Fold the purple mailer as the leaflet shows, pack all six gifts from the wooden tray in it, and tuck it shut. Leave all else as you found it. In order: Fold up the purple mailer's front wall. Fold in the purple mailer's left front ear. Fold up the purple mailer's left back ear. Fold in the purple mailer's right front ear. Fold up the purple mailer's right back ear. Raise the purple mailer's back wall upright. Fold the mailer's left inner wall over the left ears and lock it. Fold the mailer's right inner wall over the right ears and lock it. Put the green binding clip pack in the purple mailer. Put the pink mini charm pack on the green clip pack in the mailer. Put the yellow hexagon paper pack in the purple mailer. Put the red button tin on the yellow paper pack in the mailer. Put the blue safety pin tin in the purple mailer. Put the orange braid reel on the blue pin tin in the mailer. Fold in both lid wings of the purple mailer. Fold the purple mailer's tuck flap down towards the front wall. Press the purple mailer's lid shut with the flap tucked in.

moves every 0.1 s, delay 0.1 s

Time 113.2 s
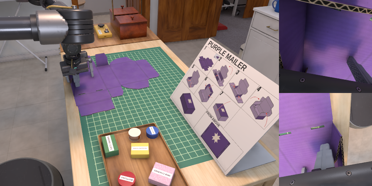C535 R432649476495599512409501459000e458559417 L429654498513596477592498540110e379564553

R554493492498500497500
R553494486498500497500e505484486
R549496480498500496500e505486483
R547496474498501495500
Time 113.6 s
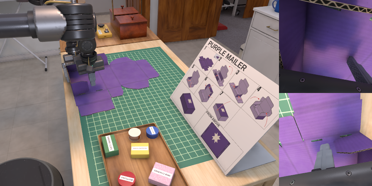C535 R452646472500600509409503459000e460554412 L429654498512597477592498540110e379564553

R542498472498501496500
R540499474498500497510
R536501482497498499500
R534504490496497501524
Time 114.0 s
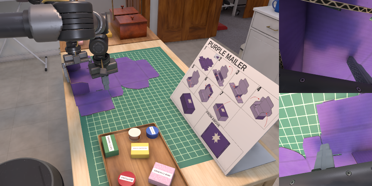C535 R468644462505600507409507459000e461550403 L429654498512597477592498540110e379564553

R532506498495496503500
R527507503495495505500
R518505504
hold
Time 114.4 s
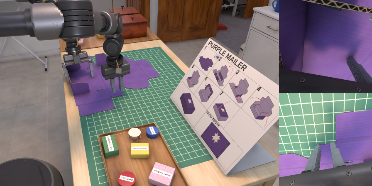C535 R479646461500600501412500453024e461551408 L429654498512597477592498540110e379564553

R503502501499500500500
hold
hold
hold
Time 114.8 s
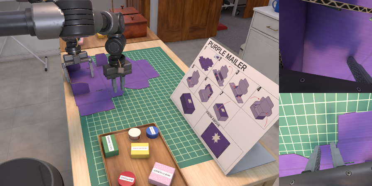C535 R480646461500600500412500453024e460551410 L429654498512597477592498540110e379564553

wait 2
R504504502
hold
R504504502
hold
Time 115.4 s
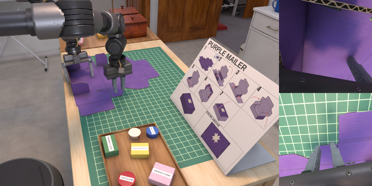C535 R480646461500600500412500453024e460551411 L429654498512597477592498540110e379564553

hold
R500513498500502500500
R497524495500504500500
R498526495
